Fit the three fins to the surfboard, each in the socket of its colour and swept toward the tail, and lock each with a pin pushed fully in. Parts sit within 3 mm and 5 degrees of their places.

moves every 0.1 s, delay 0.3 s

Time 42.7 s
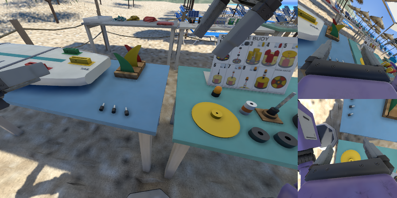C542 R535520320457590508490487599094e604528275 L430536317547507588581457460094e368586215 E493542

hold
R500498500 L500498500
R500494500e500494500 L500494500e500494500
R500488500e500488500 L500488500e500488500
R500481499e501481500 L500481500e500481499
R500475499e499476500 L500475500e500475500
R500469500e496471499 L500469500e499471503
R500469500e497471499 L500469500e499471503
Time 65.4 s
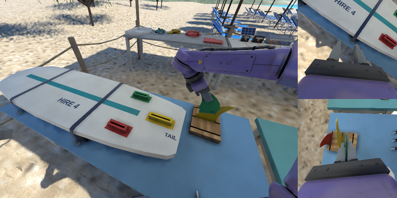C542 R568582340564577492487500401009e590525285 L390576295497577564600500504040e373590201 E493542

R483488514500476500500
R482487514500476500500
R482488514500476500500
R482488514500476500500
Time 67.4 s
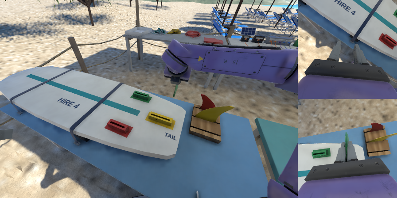C542 R534573364521577561595500468009e595531288 L390576295497577564600500504040e373590201 E493542

R476500512500476501500
R476499512500476501500
R477500511500476501500
R477499511501476500500
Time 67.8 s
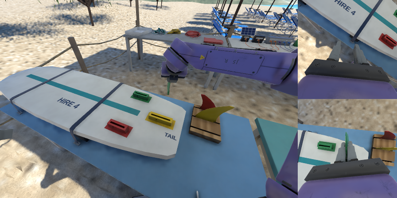C542 R526572368503577564600499496009e597535291 L390576295497577564600500504040e373590201 E493542

R476499510501476500500
R476499510500476500500
R476499510500476500500
R477499510500476501500
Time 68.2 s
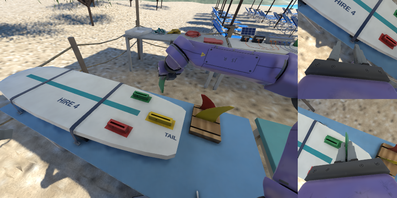C542 R518572372485577562597500524009e597539294 L390576295497577564600500504040e373590201 E493542

R477500510500476501500
R478501509500477501500
R478503509500477500500
R478504508501476500500
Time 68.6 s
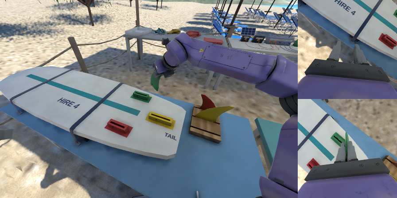C542 R511572375470577557588500547009e596541297 L390576295497577564600500504040e373590201 E493542

R478506508501476500500
R479507508501476501500
R480509507500477501500
R482511506500479500500
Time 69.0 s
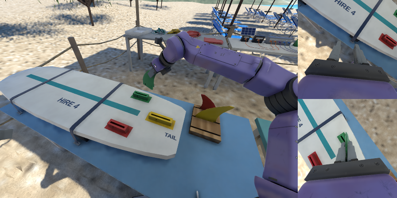C542 R502573379454577544569500572009e591547303 L390576295497577564600500504040e373590201 E493542

R485516505500483500500
R490521504501487500500
R495523502
R498521501
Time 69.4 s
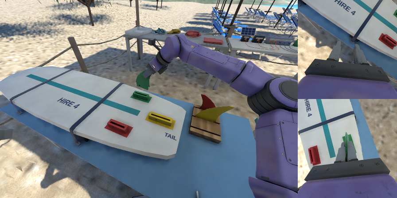C542 R496576381444577532551501586009e587551306 L390576295497577564600500504040e373590201 E493542

R500515500
R500509500
R500504499
hold
